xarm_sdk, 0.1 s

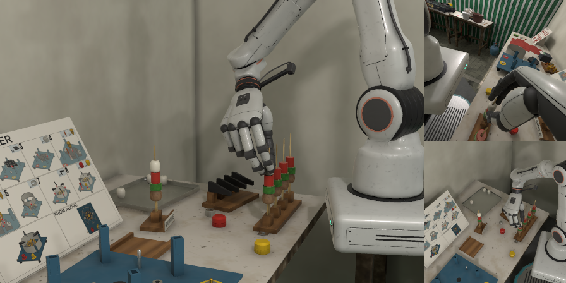R 327 -100 166, -31 9 -95, 26 97 1, 25, tips 22 44 177, 34 90 178, 9 90 178, -14 58 90, -30 55 82. Base. Camera 278 1291 522, 13 -97 -21, -99 -13 0
arm.set_servo_cartesian([326.9, -100.0, 166.4, 179.7, -18.6, 165.1])
arm.set_gripper_position(155)
arm.move_thumb(21.6, 43.7, 176.7)
arm.move_index(34.0, 89.8, 178.4)
arm.move_middle(9.4, 89.9, 178.3)
arm.move_ring(-13.8, 58.3, 89.9)
arm.move_little(-30.2, 55.3, 81.9)
base.move(0.0, 0.0, 0.0)

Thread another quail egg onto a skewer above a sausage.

arm.set_servo_cartesian([327.0, -100.1, 166.4, 179.7, -18.6, 165.1])
arm.set_gripper_position(149)
arm.move_thumb(21.8, 43.9, 176.7)
arm.move_index(34.0, 88.8, 178.4)
arm.move_middle(9.4, 88.8, 178.3)
arm.move_ring(-13.8, 58.3, 92.9)
arm.move_little(-29.7, 55.4, 84.3)
base.move(-0.1, 0.0, 0.0)
